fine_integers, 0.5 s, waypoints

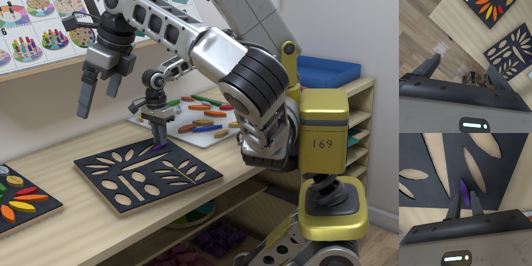R 451 -241 52, 0 0 -100, 88 -48 0, 23. L 365 319 386, 40 -2 -91, -5 -100 0, 110. Base. Camera -46 1120 668, 24 -89 -38, -97 -23 -7
45085,-24127,5215,-27036,-15973,-56,2261,36467,31933,38588,30595,-823,6478,11000,0,0,0

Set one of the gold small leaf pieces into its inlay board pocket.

44719,-31198,7604,-27554,-15132,-45,3799,36466,31929,38586,30595,-824,6478,11000,-5,0,0
